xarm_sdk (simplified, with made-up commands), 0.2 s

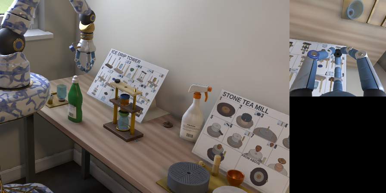R 464 80 863, 0 0 -100, 35 94 0, 17, tips 0 -16 146, 14 8 146, -15 9 146. Base. Camera -519 -1365 1441, 64 67 -37, 74 -67 8
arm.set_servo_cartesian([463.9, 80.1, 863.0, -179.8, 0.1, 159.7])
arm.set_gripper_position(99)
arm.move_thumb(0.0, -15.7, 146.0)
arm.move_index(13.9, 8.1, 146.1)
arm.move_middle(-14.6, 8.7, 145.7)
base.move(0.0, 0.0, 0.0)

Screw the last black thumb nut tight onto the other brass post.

arm.set_servo_cartesian([466.2, 69.1, 887.7, -179.9, -0.2, 176.1])
arm.set_gripper_position(13)
arm.move_thumb(0.0, -2.2, 139.0)
arm.move_index(-4.0, -2.2, 135.2)
arm.move_middle(2.3, -1.7, 135.6)
base.move(-0.1, -0.2, 0.0)
